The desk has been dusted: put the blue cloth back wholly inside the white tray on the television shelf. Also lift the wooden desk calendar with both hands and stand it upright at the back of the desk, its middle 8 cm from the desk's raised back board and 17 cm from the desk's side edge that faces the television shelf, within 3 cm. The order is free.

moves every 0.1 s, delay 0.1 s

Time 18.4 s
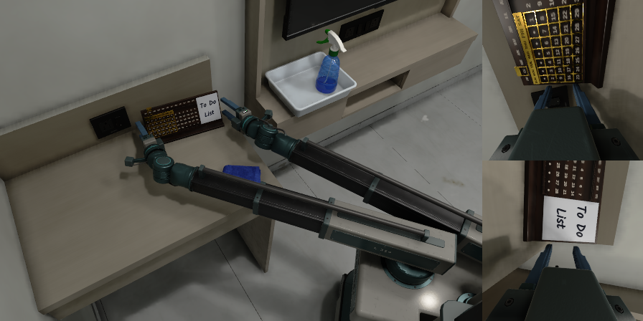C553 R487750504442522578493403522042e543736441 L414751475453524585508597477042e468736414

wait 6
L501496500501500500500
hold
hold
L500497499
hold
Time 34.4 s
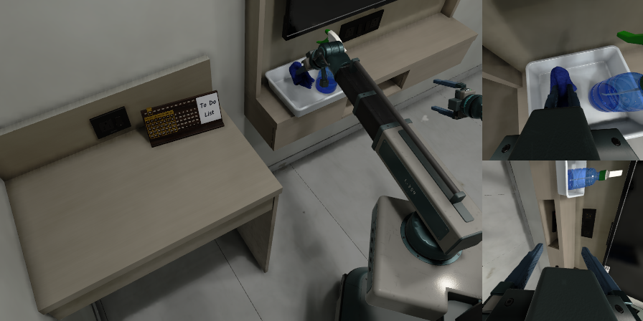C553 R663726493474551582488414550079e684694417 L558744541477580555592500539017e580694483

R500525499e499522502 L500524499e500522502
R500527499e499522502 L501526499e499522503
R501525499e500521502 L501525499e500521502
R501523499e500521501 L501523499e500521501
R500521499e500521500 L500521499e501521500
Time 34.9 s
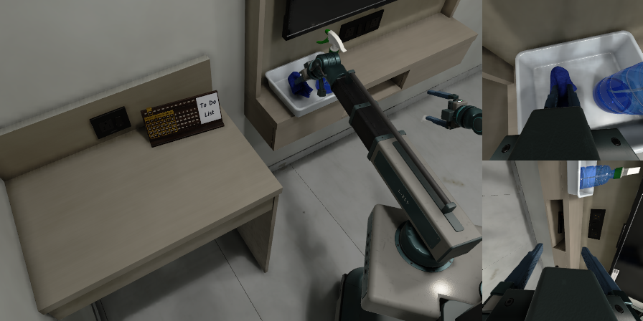C553 R662739493475553581488415551079e684706418 L558757541477581554592500539017e580706483

R500517499e500521498 L500517499e502521497
R501509499e501513498 L500509499e501513497
hold
hold
R500498499
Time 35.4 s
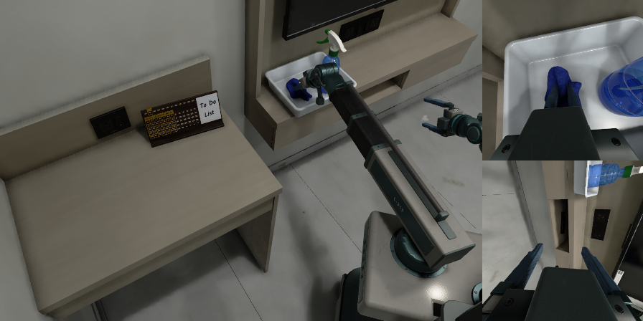C553 R663747493474551582488414550079e684714417 L558764541476580556592500539017e580714482

hold
L500499499500500500540
L500499499500500500540
L501498499500500500540
L501498499500499501540
L500498499500499501540
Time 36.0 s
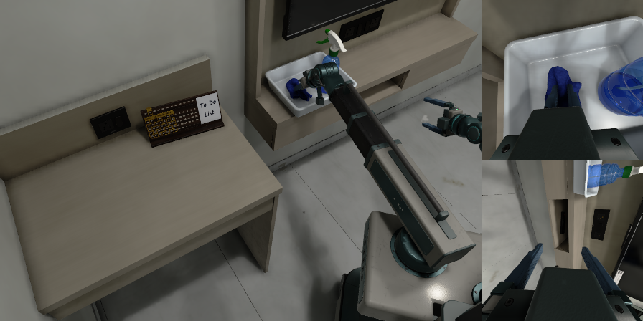C553 R662747493474551582488414550079e684714417 L558764541477580556592500538032e580714482

L500499499500500500533
hold
hold
hold
hold
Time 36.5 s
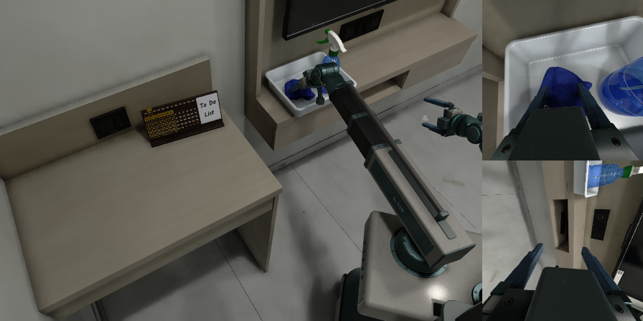C553 R662747493474551582488414550079e684714417 L558765541476580555592501539066e580714483

L501498500
L501493500504500502500
L500485500509500503500
L500478499513500505500
L501473497515500506500
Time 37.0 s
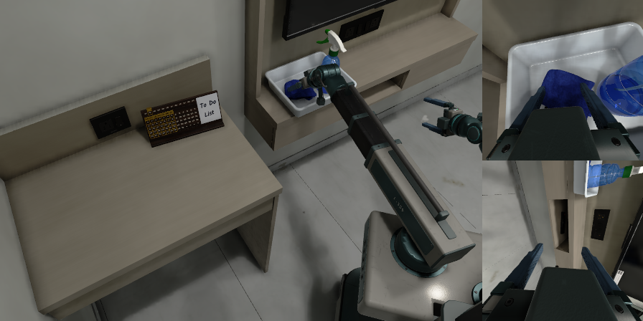C553 R662747493474551582488414550079e684714417 L558762542474576560592500539072e581714480

L503469493517500507500
L505467487517500507504
L510471475514500506500
L515478463510500504507
L519484454507500503500
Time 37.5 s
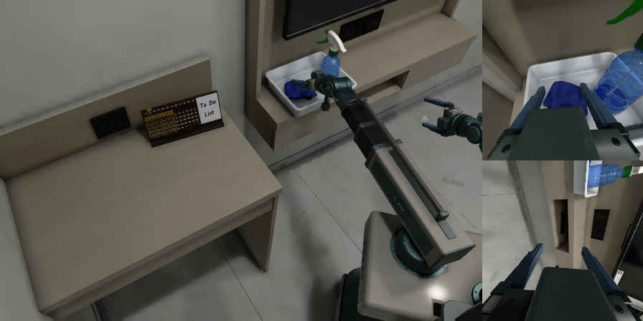C553 R662747493474551582488414550079e684714417 L560747536467552578592501539072e588714462

L519490452504500502508
L516493459503500501500
L512496470
L507498482
hold
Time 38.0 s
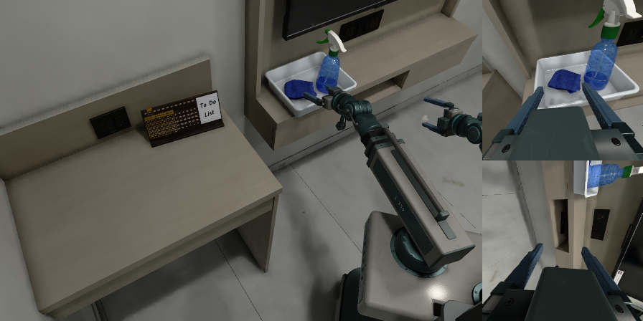C553 R663747493474551582488414550079e684714417 L570742513465545582592500539080e598714438

hold
hold
hold
hold
hold
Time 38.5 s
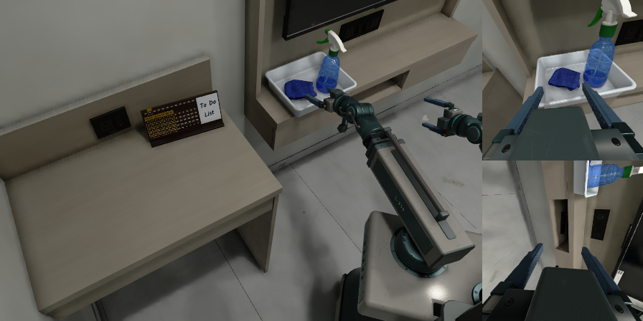C553 R663747493474551582488414550079e684714417 L570742512465545582592500539080e599714436

hold
hold
hold
hold
hold
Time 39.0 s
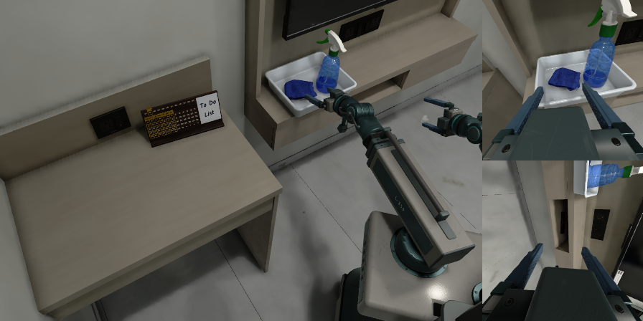C553 R663747493474551582488414550079e684714417 L570743512465545582592500539080e599714436

done
